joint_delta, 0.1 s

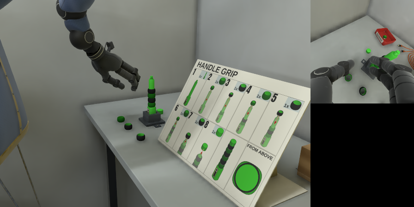R joints 124 -5 -103 134 -59 -30 -102, 495 288 150, 50 48 -72, 82 -54 21, 37, tips 0 -31 177, 15 29 178, -15 29 178. Torso joints 546. Camera 521 -776 431, 7 94 -32, 100 -8 0

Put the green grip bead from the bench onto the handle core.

R478456473507485452548501t500501500i500500500m500500500
